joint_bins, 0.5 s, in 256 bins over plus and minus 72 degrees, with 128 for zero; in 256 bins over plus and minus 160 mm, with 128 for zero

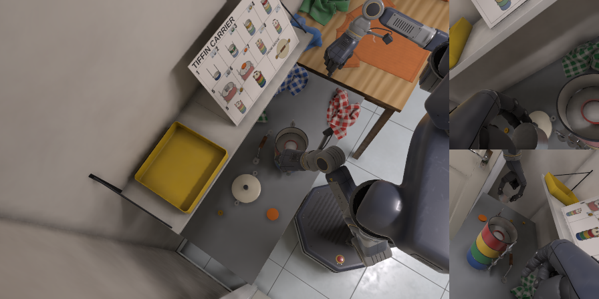R joints -91 -54 99 99 98 -87 -68, 375 -281 372, 3 13 -99, 25 96 14, 24, tips 15 20 124, 15 74 125, 6 44 74, -10 40 66, -22 39 60. L joints -1 -14 -34 124 -33 -84 39, 340 93 300, 0 0 -100, -98 -20 0, 36, tips 15 -19 124, 24 -71 125, 6 -70 125, -10 -42 56, -22 -41 51. Torso joints 843. Base. Camera 207 446 1484, 29 -21 -93, -82 -55 -13

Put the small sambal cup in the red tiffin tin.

129 128 128 129 128 128 128 66 128 128 128 128 128 128 128 128 128 128 128 128 128 128 128 113 170 109 95 137 102 174 58 128 128 128 128 128 128 128 128 128 128 128 128 128 128 128 128 128 128 128
